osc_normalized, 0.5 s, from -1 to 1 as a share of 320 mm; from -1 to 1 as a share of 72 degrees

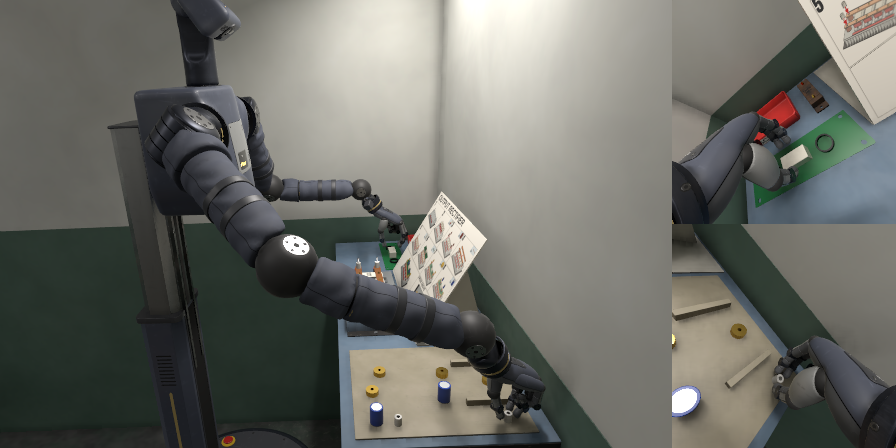R 647 -370 879, 0 0 -100, 93 37 0, 14, tips 15 32 124, 24 60 126, 6 61 125, -10 40 66, -22 39 60. L 515 433 898, 0 0 -100, -100 -3 0, 36, tips 15 -21 125, 24 -73 125, 6 -73 125, -10 -40 66, -22 -39 60. Base. Camera 369 -1039 1475, -3 95 -32, 100 2 -4

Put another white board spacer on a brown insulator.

[0.001, 0.001, -0.017, 0.000, 0.000, 0.000, 1.00, 0.000, 0.015, -0.002, -0.001, -0.018, -0.003, 0.000, -0.012, -0.002, 0.000, 0.000, 0.000, 0.000, 0.000, 0.000, 0.000, 0.000, 0.000, 0.000, 0.000, 0.000, 0.25, 0.000, 0.000, 0.000, 0.000, 0.000, 0.000, 0.000, 0.000, 0.000, 0.000, 0.000, 0.000, 0.000, 0.000, 0.000, 0.000, 0.000, 0.000]
